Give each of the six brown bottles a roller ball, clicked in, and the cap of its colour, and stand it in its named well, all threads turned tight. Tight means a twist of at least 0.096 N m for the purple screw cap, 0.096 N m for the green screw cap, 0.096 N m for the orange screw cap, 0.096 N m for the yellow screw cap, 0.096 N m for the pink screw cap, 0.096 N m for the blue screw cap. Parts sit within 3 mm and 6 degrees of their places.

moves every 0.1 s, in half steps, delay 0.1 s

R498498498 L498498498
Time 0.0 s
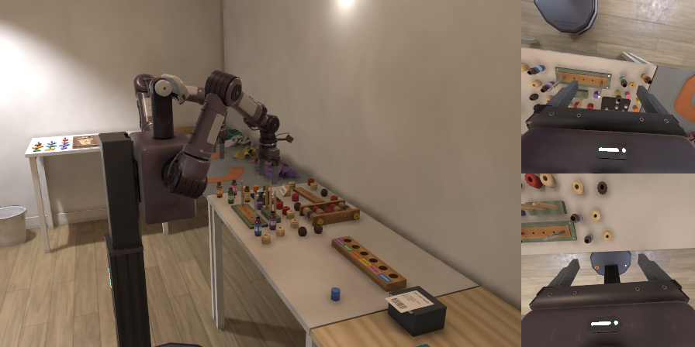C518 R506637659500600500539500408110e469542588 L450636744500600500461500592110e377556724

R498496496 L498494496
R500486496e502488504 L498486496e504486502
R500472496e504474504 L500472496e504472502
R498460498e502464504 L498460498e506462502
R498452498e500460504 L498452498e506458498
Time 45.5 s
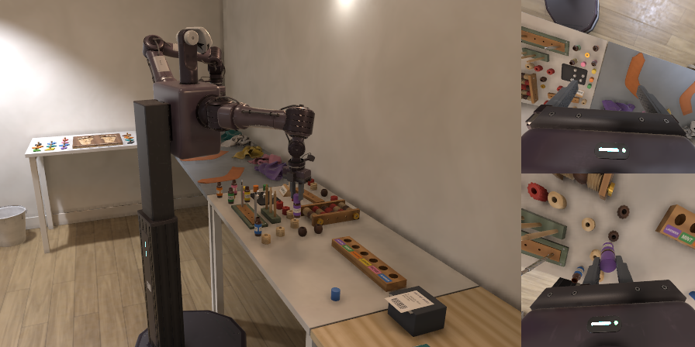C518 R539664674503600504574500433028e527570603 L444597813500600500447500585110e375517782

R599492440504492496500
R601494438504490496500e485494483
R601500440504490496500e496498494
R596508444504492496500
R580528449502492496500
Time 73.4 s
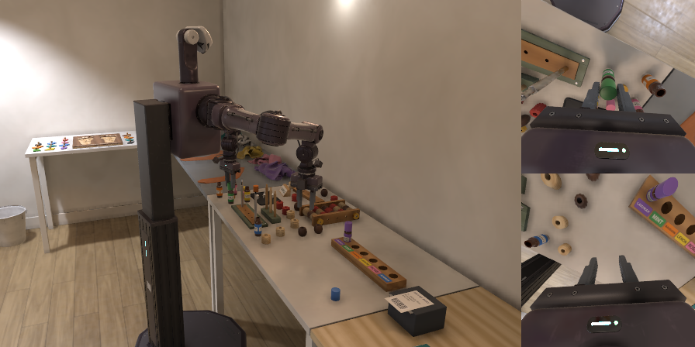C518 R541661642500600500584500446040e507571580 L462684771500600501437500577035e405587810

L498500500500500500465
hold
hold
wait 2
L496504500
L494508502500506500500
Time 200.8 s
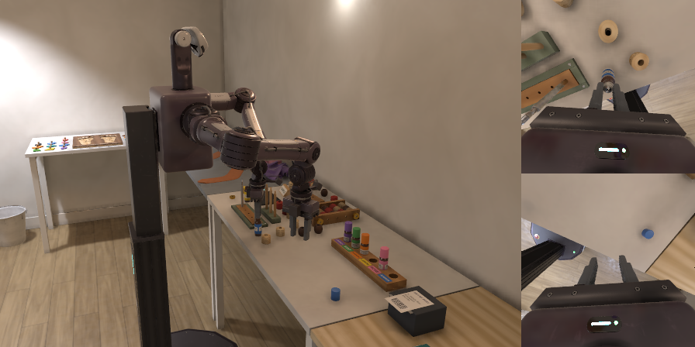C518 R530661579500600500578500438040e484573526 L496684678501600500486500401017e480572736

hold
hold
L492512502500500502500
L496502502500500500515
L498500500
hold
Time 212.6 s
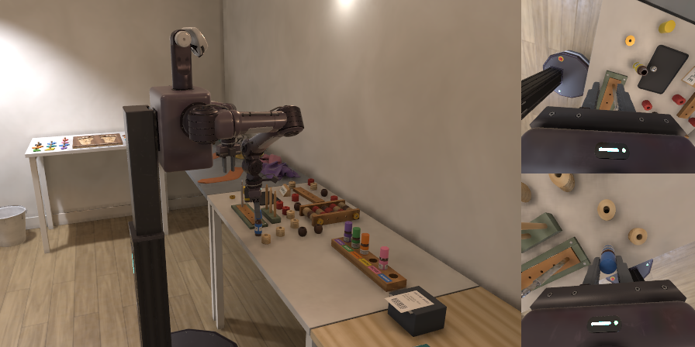C518 R496684678509600500499500400028e522574626 L461661761500600500585500553032e391573771

R496498498501500516500
hold
hold
hold
hold
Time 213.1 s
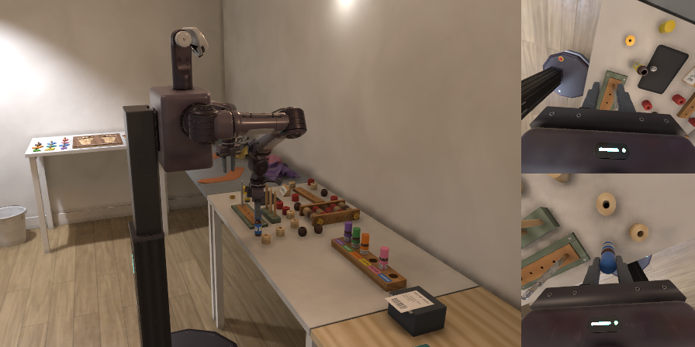C518 R496684678499600501499501400028e524575621 L461661761500600500585500553032e391573771

R500500498500500500510
R500500496500500500507
hold
R498498498
hold
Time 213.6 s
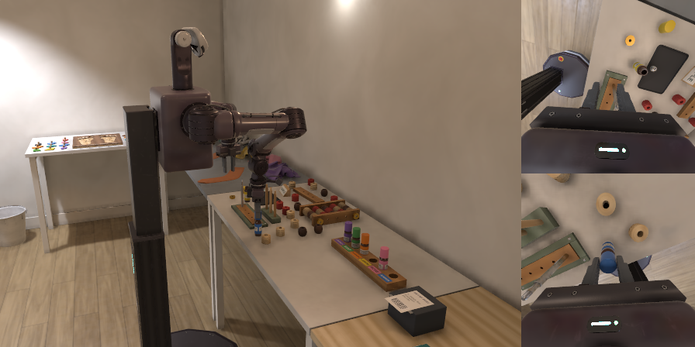C518 R496684677499600500499500400037e524575621 L461661761500600500585500553032e391573771

hold
R500498498500500500462
hold
hold
hold
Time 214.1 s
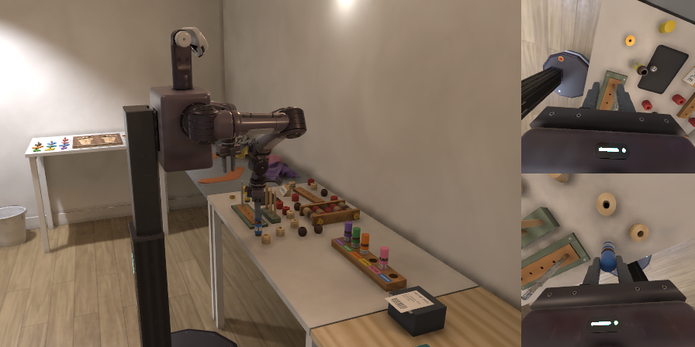C518 R496684678499600500499500400028e524575621 L461661761500600500585500553032e391573771

R498500496
R498504494
R496506494498508500500
R496508494496550500500
R496510494498594500500
R498510494498614500500
R500510494498618500500
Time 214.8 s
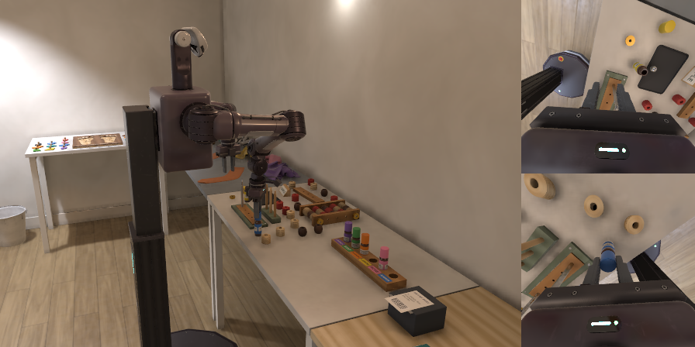C518 R496684678500600500464500407028e524578620 L461661761500600500585500553032e391573771

R500510494498620500500
R498510494498620500500
R498510494498620500500e496530492
R498510494498620500500e498512498
R498510494498620500500e498504504
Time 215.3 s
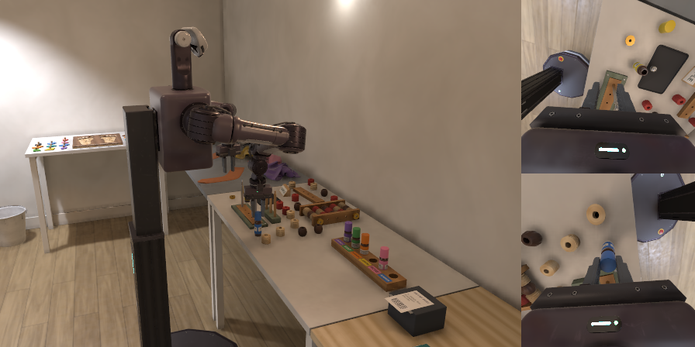C518 R496684678500600500400500492028e524587616 L461661761500600500585500553032e391573771

R498508494498618500500e498506502
R498508494498618500500e500502500
R498508494500620500500e498504504
R498508494498620500500e498504504
R498508494498620500500e498508502
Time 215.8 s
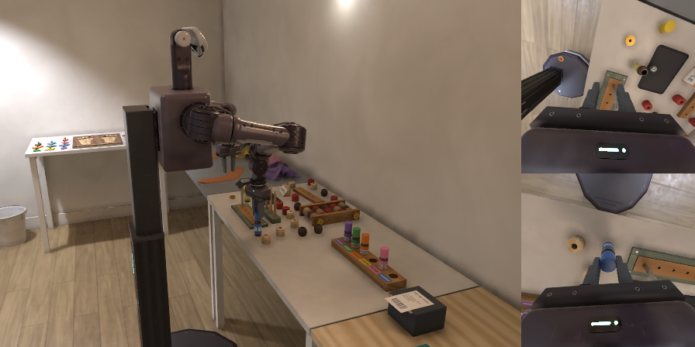C518 R496684677500600500449500586028e524587615 L461661761500600500585500553032e391573771

R496508494500620500500e498506502
R496508494500618500500e498504504
R496508496498618500500e498508502
R496508496498620500500e498504504
R496508496500620500500e498508500
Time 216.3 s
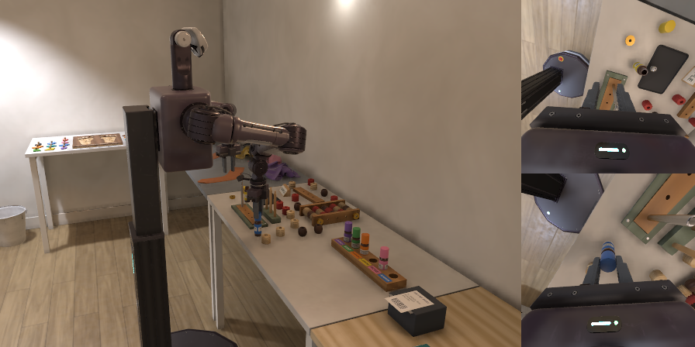C518 R496684677500600500555500583028e524588615 L461661761500600500585500553032e391573771

R496508496500620500500e498506502
R498508496500620500500e498506502
R498508496500618500500e498502504
R498508496500618500500e496514500
R498508498498612500511e494526498
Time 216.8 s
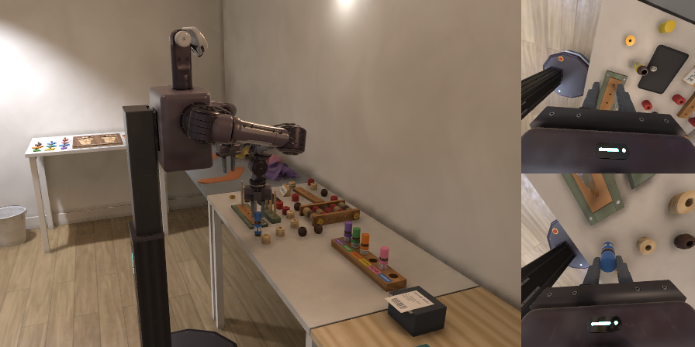C518 R496684677500600500599500486028e524588615 L461661761500600500585500553032e391573771

R500504498500570500500e498514496
R500498500502516500500e502486506
R500498500502456500500e503466514
R500498498500408500500
R500498498500386500500
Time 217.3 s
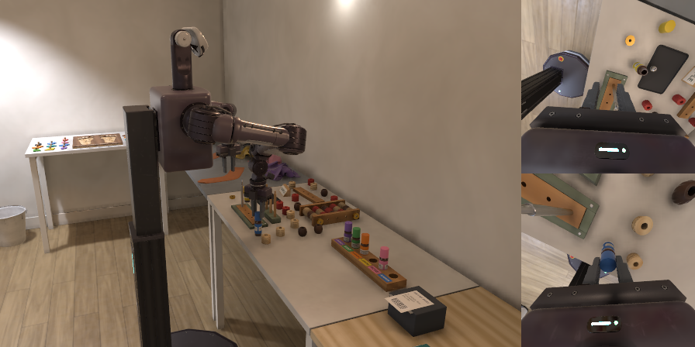C518 R496684677500600500587500451028e524587616 L461661761500600500585500553032e391573771

R498498498500382500500
R498498496500382500500
R500498496502382500500
R500498498502382500500e495466520
R500500498500382500500
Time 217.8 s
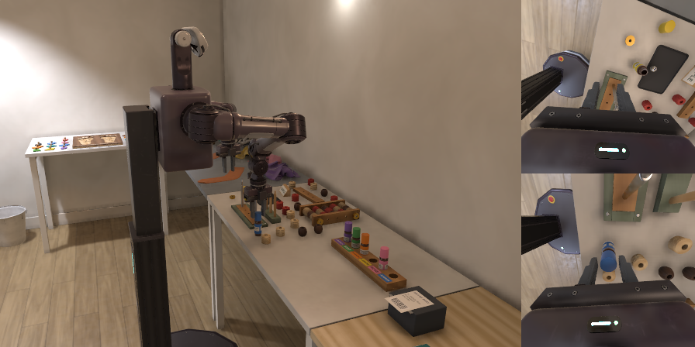C518 R496684677500600500583500556039e524578619 L461661761500600500585500553032e391573771

R498500498500384500500e489458530
R498498498500382500500
R500498500502382500500
R498498498502382500500
R498498498500382500500e481460529
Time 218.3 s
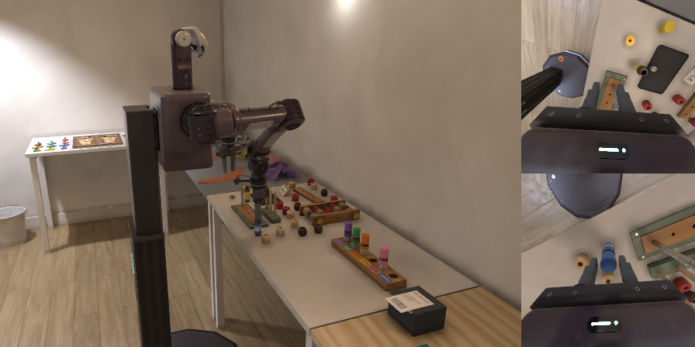C518 R496684678500600500486500599039e522567626 L461661761500600500585500553032e391573771

R498500498500382500461
R500500498500384500500e487480517
R498498498502392500500e500500500
R498498498502432500500e506508492
R500498496500476500500
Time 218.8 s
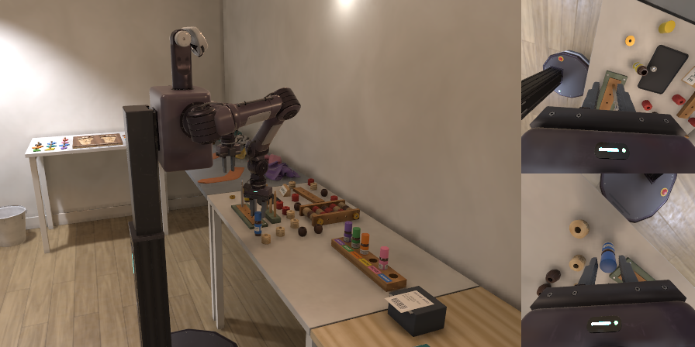C518 R496684678500600500406500533035e518560631 L461661761500600500585500553032e391573771

hold
hold
hold
hold
hold
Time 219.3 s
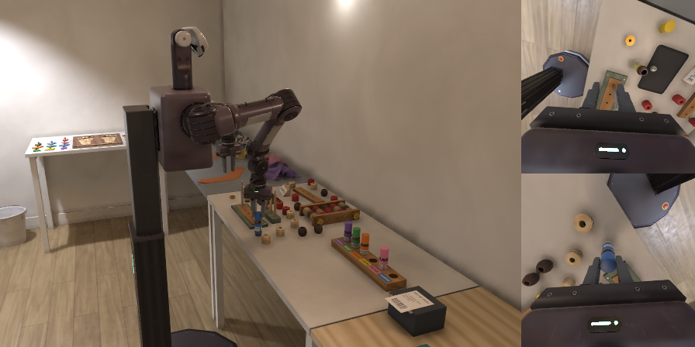C518 R496684678500600500403500523028e519561630 L461661761500600500585500553032e391573771

R498504496
R498508494500508500500
R496510494500550500500
R496510494498594500500
R498510496498614502500
R498510496498620502500e513548481
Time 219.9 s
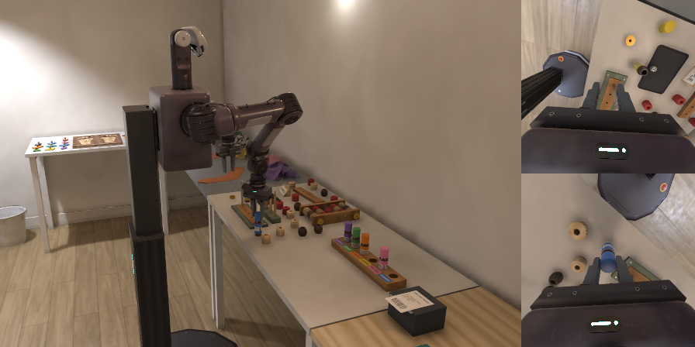C518 R496684678500600500417500556028e521565628 L461661761500600500585500553032e391573771

R496510494498620500500e509544484
R496510494498618500500e507544484
R496510496498618500500
R498510496498620500500
R498510494500620500500
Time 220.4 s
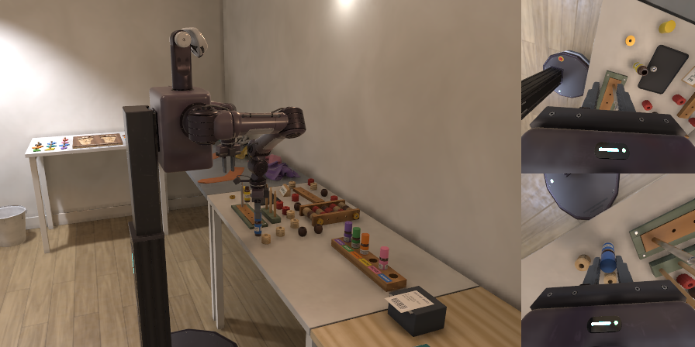C518 R496684678500600499514501599028e523576621 L461661761500600500585500553032e391573771

R498510494500620500500
R498510496498620500500e496540490
R498510496498620500500e496534490
R498510494498618500500e497534488
R498510494500618500500e496522496
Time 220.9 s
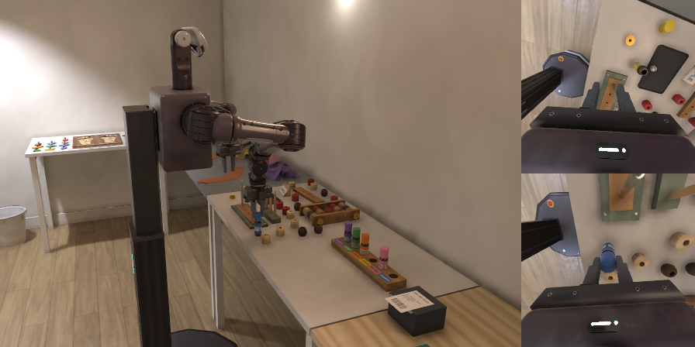C518 R496684678500600500595500530028e524586616 L461661761500600500585500553032e391573771

R498510494500620500500e496518498
R498508496498612502511e494526496
R498504498500570502500e496514500
R498500498500516500500e502488506
R498498498500456500500e503466516
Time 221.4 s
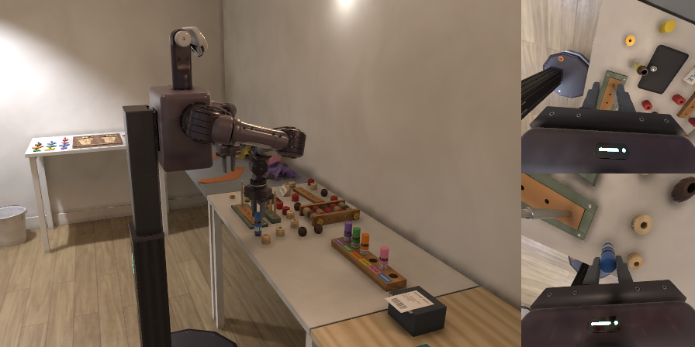C518 R496685678500600500579500439030e523591614 L461661761500600500585500553032e391573771

R498496500500406500500
R498498498502386500500
R500498496502384500500
R500498496500382500500
R498498498500382500500
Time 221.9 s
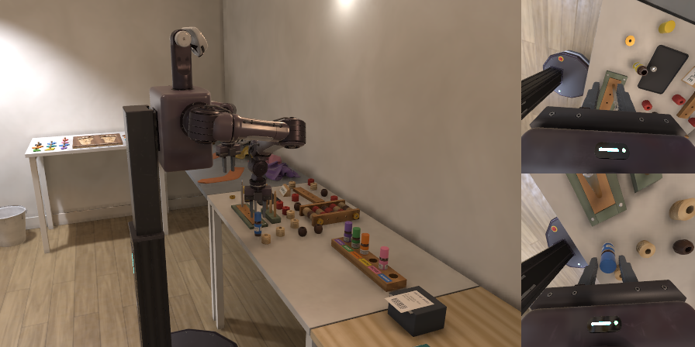C518 R496685678500600500599500514039e524582618 L461661761500600500585500553032e391573771

R498498498500382500500
R500500498500382500500e493460524
R498500498500382500500
R498498498500382500500
R498498498500382500500e489460524
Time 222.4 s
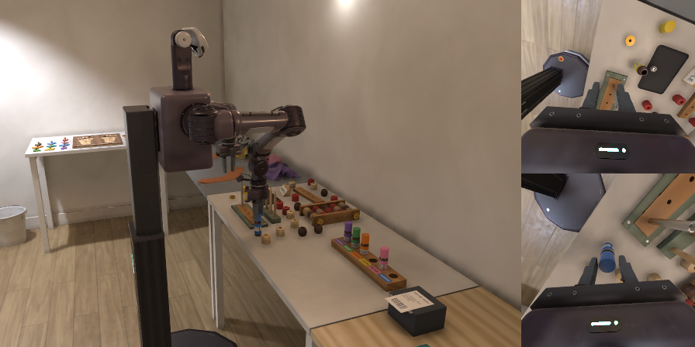C518 R496685678500600500530500595039e523572624 L461661761500600500585500553032e391573771

R500498498502382500500
R500500498502384500500e481460529
R498500496500384500500
R498498496500382500500e485478519
R498498498500382500500e500498500
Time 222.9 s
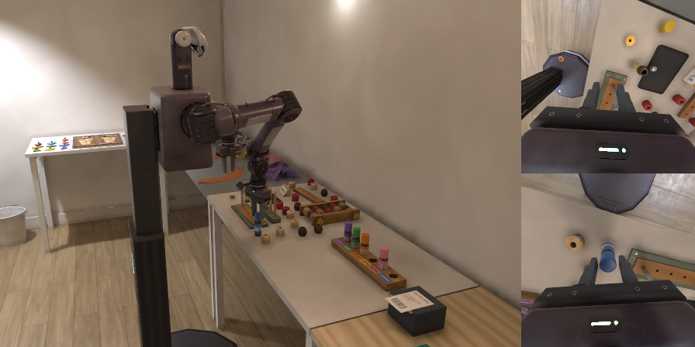C518 R496685678500600500427500569039e518561631 L461661761500600500585500553032e391573771

R500498498502382500500e500504500
R500498498500384502461e502502498
R500500498500382500500e500506502
R498500498502390500500e496498506
R498498498500432500500
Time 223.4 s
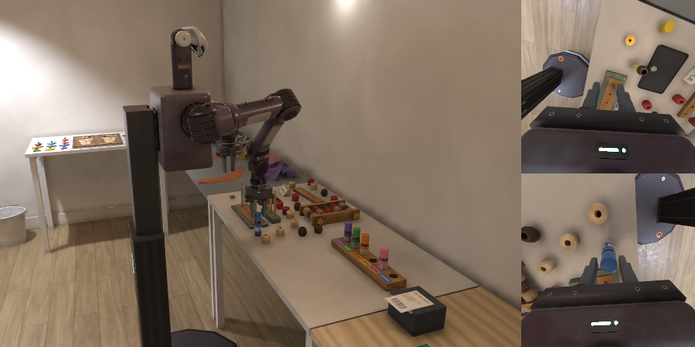C518 R496685678500600500407500465039e518561631 L461661761500600500585500553032e391573771

R498498498500476500500
hold
hold
hold
hold
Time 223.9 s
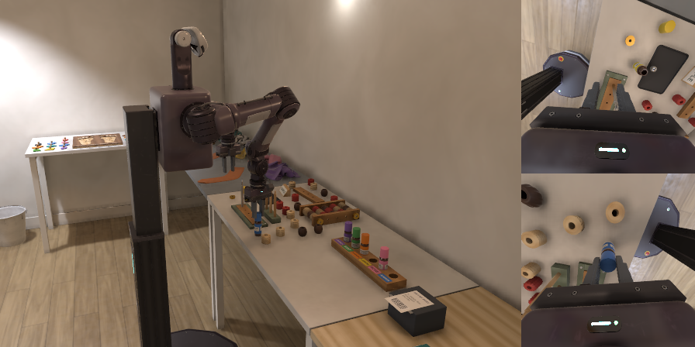C518 R496684678500600500422500438028e517559632 L461661761500600500585500553032e391573771

R498504496e502512500
R498508494498508500500e510528490
R498510494498550500500e517546481
R498510494498596502500
R498510494500616502500
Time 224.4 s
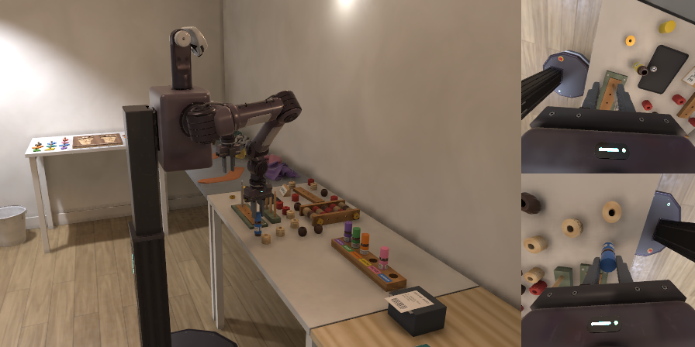C518 R496685678500600500413500451028e520564629 L461661761500600500585500553032e391573771

R498510494498618500500
R498514492498618500500
R498516492498620500500
R496520490498620500500e503552484
R497524488498620500500e501552484
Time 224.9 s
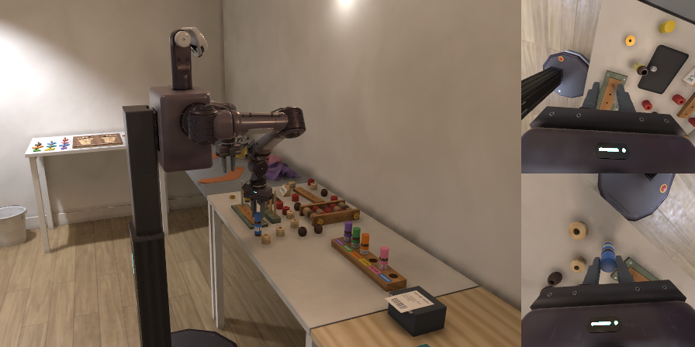C518 R496685678500600500417500556028e523576622 L461661761500600500585500553032e391573771

R497526488496620500500e499552486
R495530488496620500500e497550488
R495532488496620500500e494544492
R495532488496618500500e494544490
R497530488496618500500e493548488
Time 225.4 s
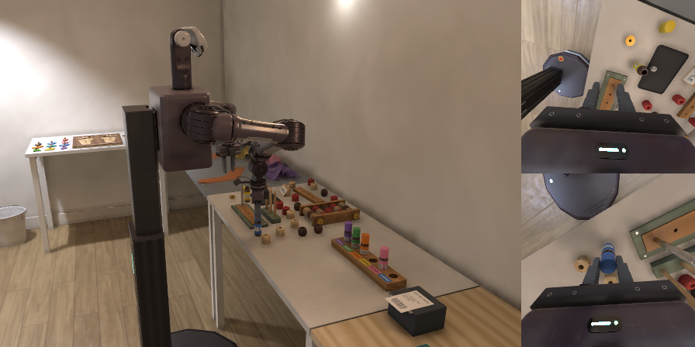C518 R496686677500600500514500599029e524585617 L461661761500600500585500553032e391573771

R497526488496620500500e491550488
R495526488496620500500e492534496
R495528488496620500500e496512504
R495528488496620500500e496510506
R495530488496620500500e494518502
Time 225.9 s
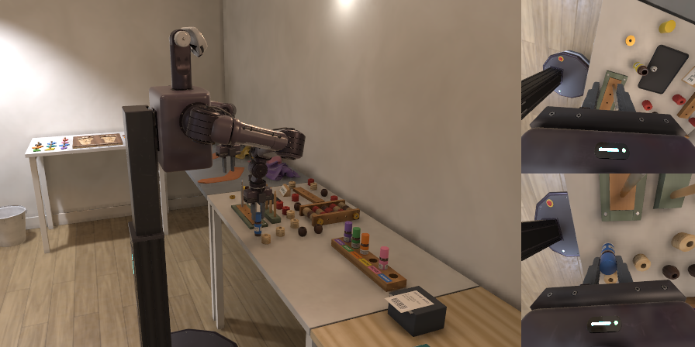C518 R496687677500600500595500530028e523591615 L461661761500600500585500553032e391573771

R497530488496620500500e494518502
R496532490496612500500e494518504
R498532490496572500500e494518502
hold
hold
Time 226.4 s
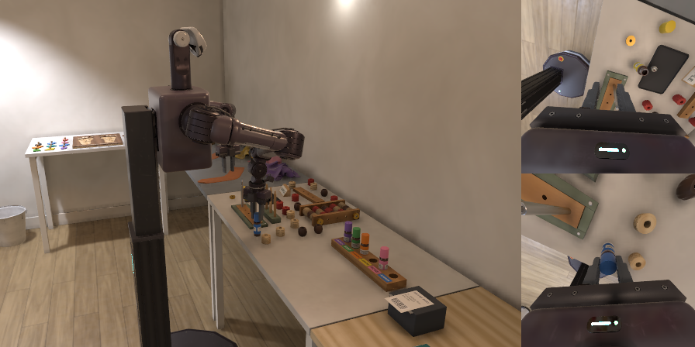C518 R495687677500600499580500440028e523592615 L461661761500600500585500553032e391573771

hold
R502510490
R502486490498504500500e506478502
R503456488498504500500e512452503
R500428492500504500500e514430503
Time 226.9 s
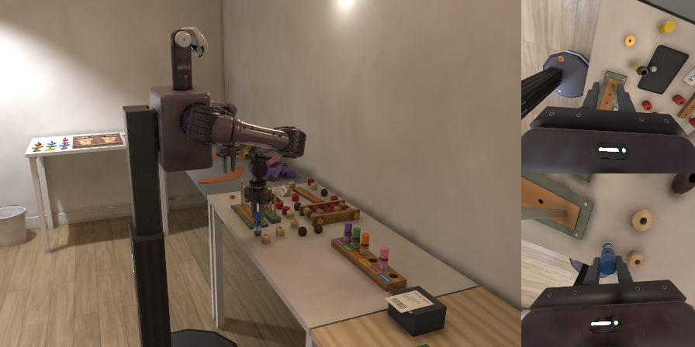C518 R496685676499600498578499437028e523591614 L461661761500600500585500553032e391573771

R507416480500506500500e514420491
R519416467500506500500e515412469 Le502496502
R536432447502506500500e516430443 Le504498502
R547454432502508500500e513460418
R553478426500508500500e510480414
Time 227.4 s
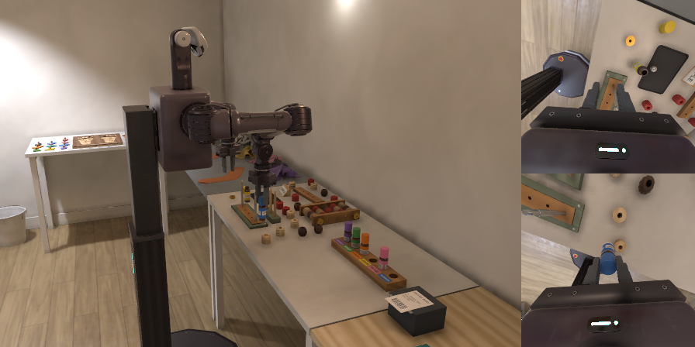C518 R502665667500600499574500433028e528570607 L461661761500600500585500553032e391573771

R551496428500508500500e503494420
R539514442500506500500e501504436
R526524461500504498500e500510460
R513518481e501506482
R502506494500502500500 Le508498502
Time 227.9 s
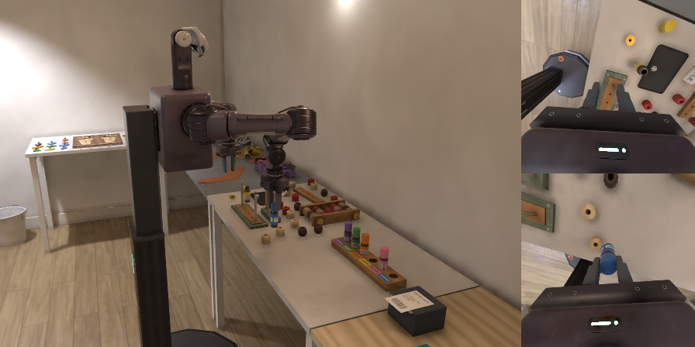C518 R512666652500600500570500429028e528569587 L461661761500600500585500553032e391573771

hold
hold
hold
hold
B502497505
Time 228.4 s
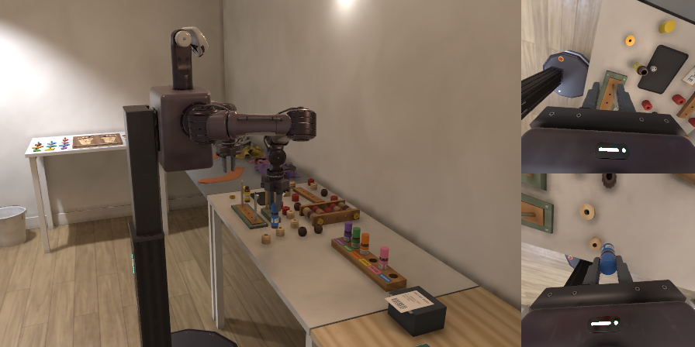C518 R512667652500600500570500428028e528569586 L461661761500600500585500553032e391573771

B509490519
B517481536
B523475549
B525473553
R502500496 B522476547
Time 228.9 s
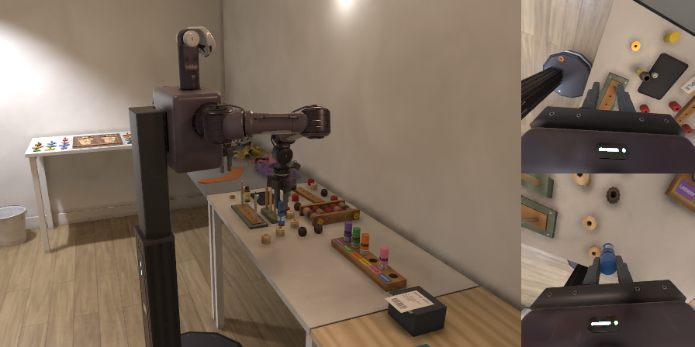C518 R521667658500600500578500437028e541570593 L457661760500600500578500563032e388573764

B515483532
B506494514
hold
hold
hold
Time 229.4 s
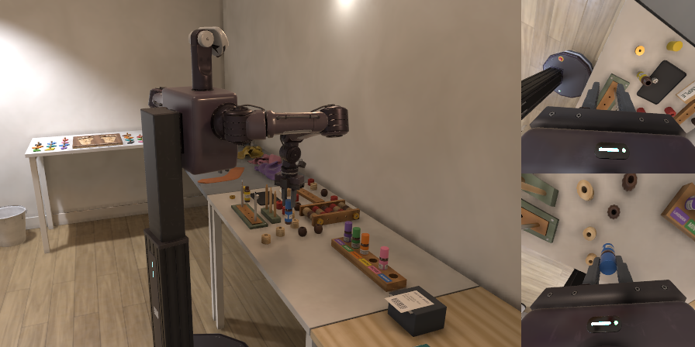C518 R526666663500600500582500443028e555569601 L454661759500600500572500569032e383573755

hold
hold
hold
hold
hold
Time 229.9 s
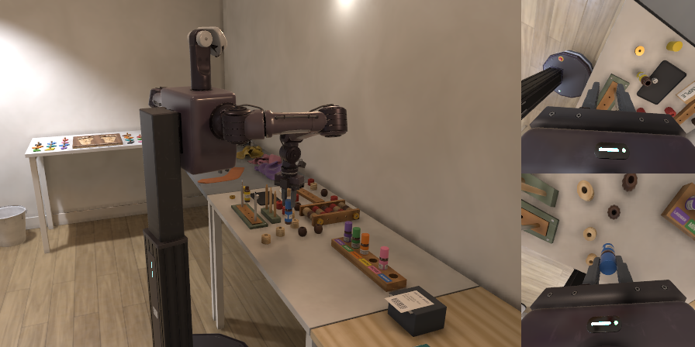C518 R527667663499600500582500443028e554569601 L455661759500600500573500569032e384573756

hold
hold
R502500496
R506498492 L502498496
R521486477
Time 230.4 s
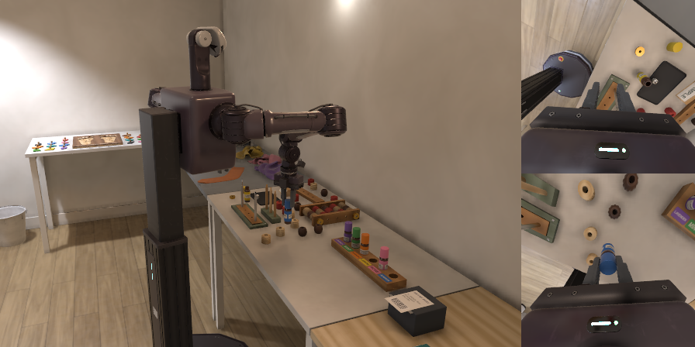C518 R526667663500600500582500443028e554569601 L454661760500600500572500569032e383573756

R538474458502502500500
R559470438502504498500
R575472423502506498500
R582474415502506498500e483482391
R584474415502504498500e474484397
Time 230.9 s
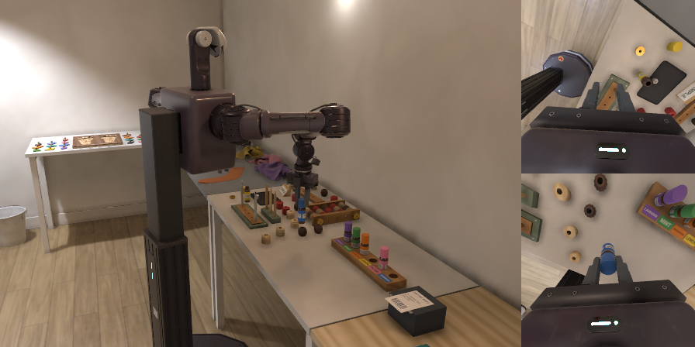C518 R541660648500600501580501441028e554566582 L454661759500600500572500569032e383573756

R581474419502504498500e470494409
R581476419502506496500e466500416
R582478417502506496500e463502424
R580478417502504498500e465506438
R582474417502504498500e466506447
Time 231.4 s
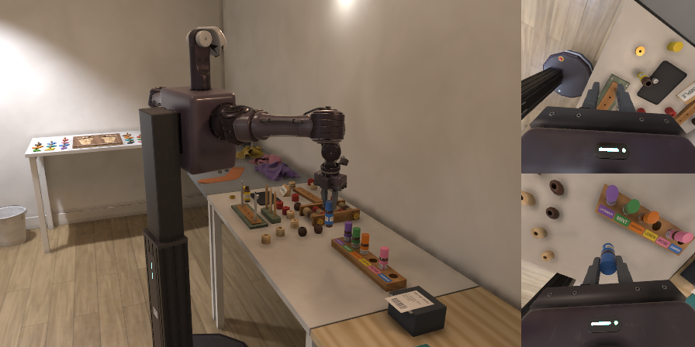C518 R563654625503600504578501437028e544565556 L454661759500600500572500569032e384573756

R582476417502506498500e470506457
R582476417502506496500e475504469
R581478419502504496500
R581482419502504496500
R581490419500506496500
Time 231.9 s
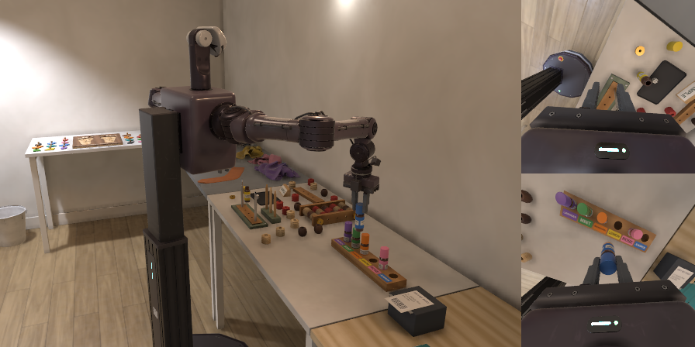C518 R586648602505600507575501434028e535566544 L454661759500600500572500569032e384573756

R579506419500506498500
R575528423502504498500
R563560437502504496500
R546584454502506496500
R525590475502506496500e517512521
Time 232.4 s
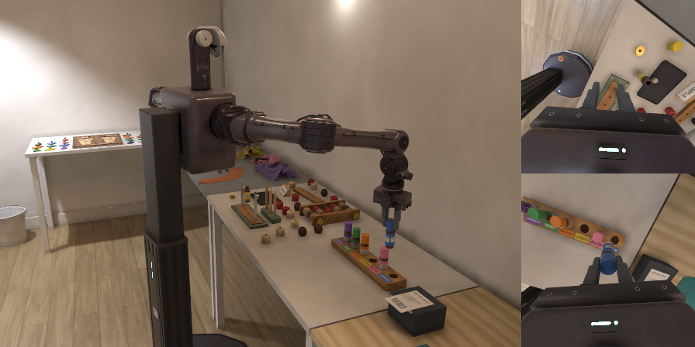C518 R606657582507599508572501430028e536568545 L455661759500600500572500569032e384573756

R508584490502504496500e515510521
R500564500502504496500e511514514
R494544502
R496520504500502498500
R496504502
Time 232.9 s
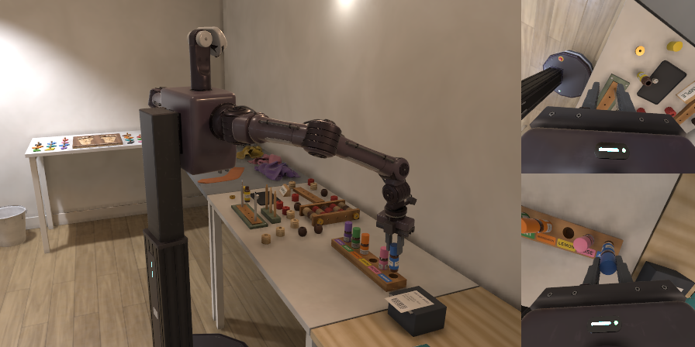C518 R608675579509599509569500428028e539572549 L454661759500600500572500569032e383573756

hold
hold
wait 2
R496496502
hold
hold
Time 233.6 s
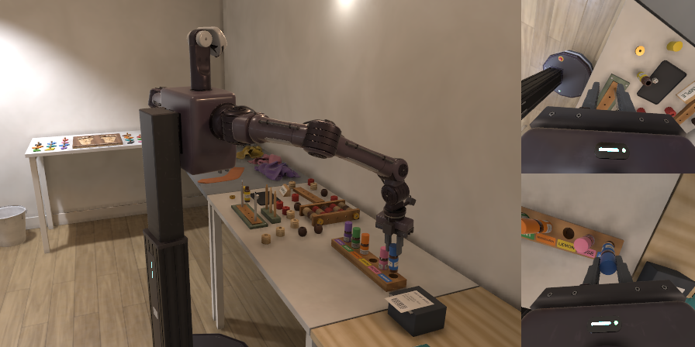C518 R608675580509599509569500427028e539572548 L455661759500600500572500569032e384573756

hold
R500512500
R502524498502500498500
R500522498
R496510496
R494504496
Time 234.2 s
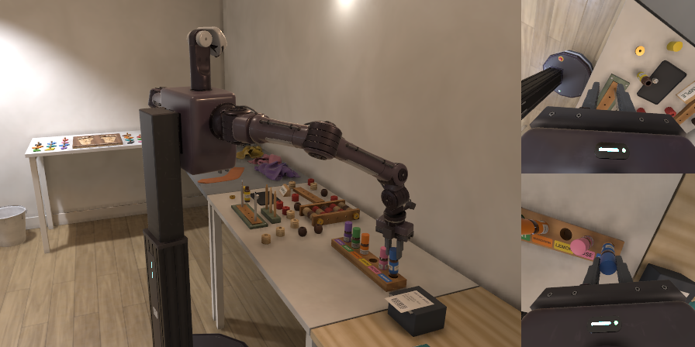C518 R608679580510599510569500427028e540573549 L455661759500600500572500569032e384573756

R494502496498500500500
R496504500496500502500
R500506502496500506500
R500504502
R498500500498500502500
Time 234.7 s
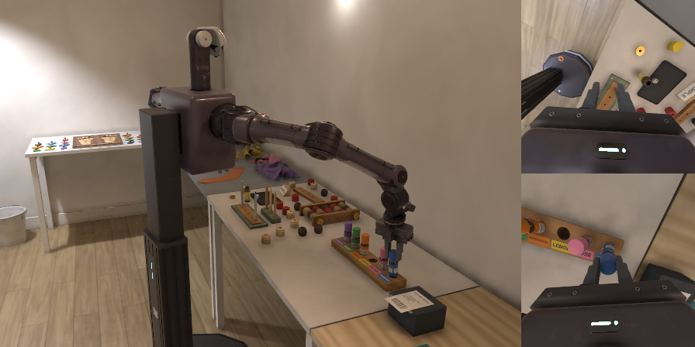C518 R608680579509599508569500427028e541574551 L454661759500600500572500569032e384573756

R496498500
hold
hold
hold
R502504504494500508500
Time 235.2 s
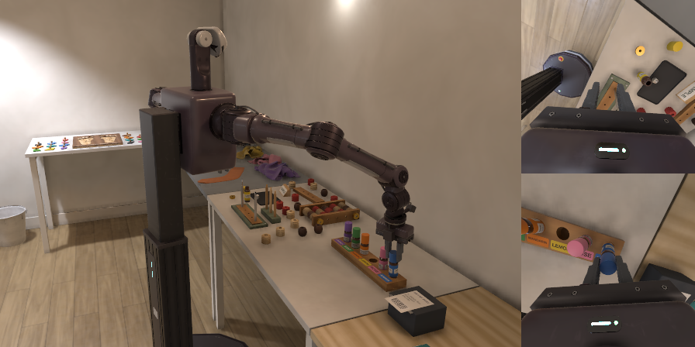C518 R608681579508599507569500427028e541574552 L454661759500600500572500569032e383573756

R506510508488500511500
R504514508488500511500
R502514504494500508500
R498516498
R496518494500508500500
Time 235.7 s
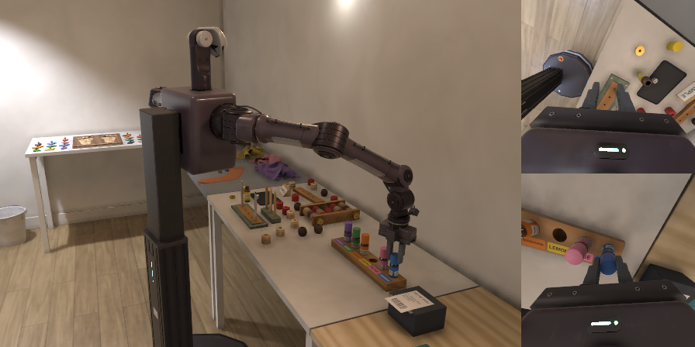C518 R610684581500600500569500427028e547576562 L455661759500600500572500569032e384573756

R494520490500550500500
R495526486498594502500
R495526488498614502500e502524506
R494528490498620502500e498518504
R494528490500620502500
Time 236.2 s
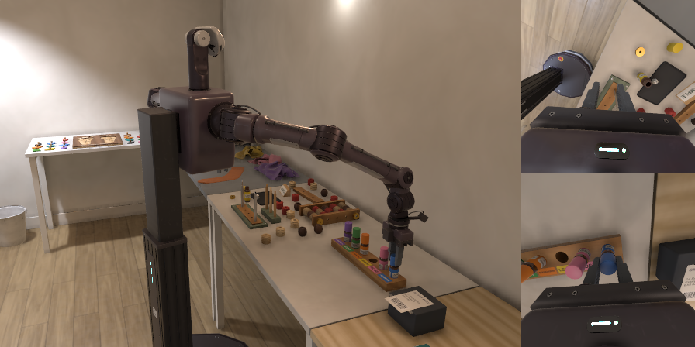C518 R610685580500600500518500402028e547579563 L454661760501600500572500569032e384573756

R494526490500612502500
R496518496498570502500
R498512502498526500512
R498512504500506500500
hold
